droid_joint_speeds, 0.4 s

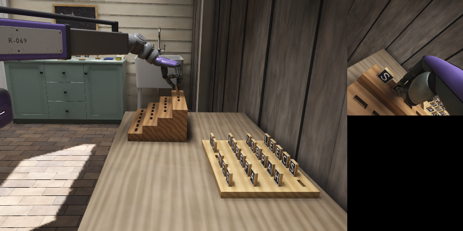R joints -59 88 255 -50 -65 66, 588 642 162, 28 -8 -96, 96 8 27, 4, tips 15 39 122, 21 59 122, 4 57 124, -9 31 78, -18 32 70. Torso joints 658. Base. Camera 526 -543 382, 5 96 -29, 100 -4 3

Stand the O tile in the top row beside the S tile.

[0.13, 0.03, 0.000, 0.44, 0.06, -0.13, 1.00, 0.000, 0.000, 0.000, 0.000, 0.000, 0.000, 0.000, 0.000, 0.000, 0.000, 0.000, 0.000, 0.000, 0.000, 0.000, 0.000, 0.000, 0.000, 0.000]
